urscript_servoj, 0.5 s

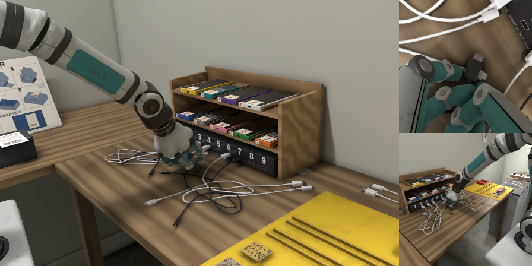R joints -7 8 122 19 21 72, 601 96 14, 48 18 -86, 18 -98 -10, 20, tips 0 -21 144, -21 7 91, 12 17 147, 13 3 115, 9 -8 116. Torso joints 450. Base. Camera 159 -779 459, 45 82 -34, 86 -50 -7
servoj([-0.1210, 0.1362, 2.1275, 0.3321, 0.3682, 1.2528])
rq_move(222)
set_thumb([0.000, -0.021, 0.144])
set_index([-0.021, 0.007, 0.091])
set_middle([0.012, 0.017, 0.147])
set_ring([0.013, 0.003, 0.115])
set_little([0.009, -0.008, 0.116])
set_torso([0.450])
set_base([0.000, 0.000, 0.0000])

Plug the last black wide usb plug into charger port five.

servoj([-0.1215, 0.1403, 2.1288, 0.3386, 0.3631, 1.2452])
rq_move(228)
set_thumb([0.000, -0.018, 0.145])
set_index([-0.020, 0.007, 0.093])
set_middle([0.011, 0.015, 0.147])
set_ring([0.012, -0.001, 0.111])
set_little([0.011, -0.004, 0.112])
